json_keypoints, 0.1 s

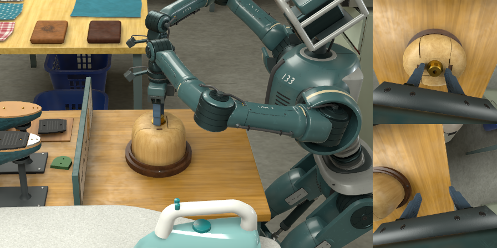R 474 -224 133, 1 0 -100, 1 -100 0, 69. L 475 2 138, 1 0 -100, -19 -98 0, 50. Base. Camera 523 1572 1039, -7 -86 -51, -100 7 3
{"right": {"points": [473.5, -224.1, 252.9, 473.7, -179.5, 133.0, 475.0, -268.1, 132.8]}, "left": {"points": [474.4, 2.3, 258.3, 468.3, -32.7, 138.4, 481.8, 36.4, 138.3]}, "base": [0.0, 0.0, 0.000]}

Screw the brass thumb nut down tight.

{"right": {"points": [473.7, -223.8, 252.7, 473.9, -179.3, 132.8, 475.2, -267.9, 132.6]}, "left": {"points": [474.4, 2.4, 264.4, 466.5, -41.8, 144.6, 483.6, 45.6, 144.3]}, "base": [-0.2, 0.0, 0.000]}
